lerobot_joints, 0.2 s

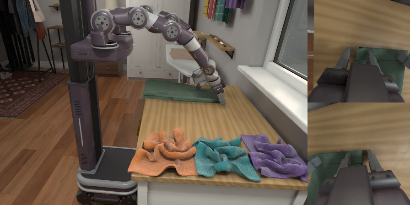R joints -8 82 15 40 22 15 -18, 682 -77 183, 46 17 -87, 13 -98 -12, 52. L joints -7 81 10 51 25 10 -18, 671 101 181, 46 -13 -88, -6 -99 12, 51. Torso joints 820. Base. Camera 371 -1208 680, -6 90 -43, 100 8 3
{"right_j1.pos": -8.2, "right_j2.pos": 82.0, "right_j3.pos": 14.7, "right_j4.pos": 40.2, "right_j5.pos": 22.5, "right_j6.pos": 15.2, "right_j7.pos": -17.7, "right_grip.pos": 55, "left_j1.pos": -6.6, "left_j2.pos": 81.2, "left_j3.pos": 9.9, "left_j4.pos": 50.9, "left_j5.pos": 24.9, "left_j6.pos": 10.5, "left_j7.pos": -18.4, "left_grip.pos": 55, "t1.pos": 820.2, "forward.pos": 0.0, "left.pos": 0.0, "turn_left.pos": 0.0}

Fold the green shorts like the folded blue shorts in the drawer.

{"right_j1.pos": -8.1, "right_j2.pos": 83.0, "right_j3.pos": 14.1, "right_j4.pos": 39.5, "right_j5.pos": 22.2, "right_j6.pos": 15.5, "right_j7.pos": -17.4, "right_grip.pos": 55, "left_j1.pos": -6.5, "left_j2.pos": 82.0, "left_j3.pos": 9.5, "left_j4.pos": 50.3, "left_j5.pos": 24.5, "left_j6.pos": 10.7, "left_j7.pos": -18.1, "left_grip.pos": 55, "t1.pos": 820.1, "forward.pos": 0.0, "left.pos": 0.0, "turn_left.pos": 0.0}
